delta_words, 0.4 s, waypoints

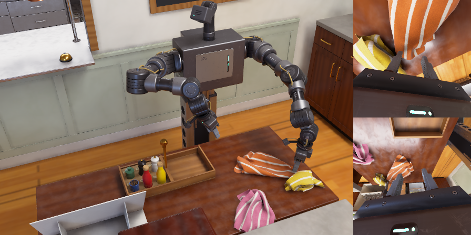R 125 1035 1347, 34 91 22, -54 0 84, 50. L 522 1223 1311, -13 99 5, 38 0 92, 50. Base. Camera 1272, -3 57 82, 100 4 0

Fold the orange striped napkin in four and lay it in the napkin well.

R right 24 down 26 tipnear 1 ccw 6 tipleft 1 L left 11 up 37 away 10 ccw 3 B500500500
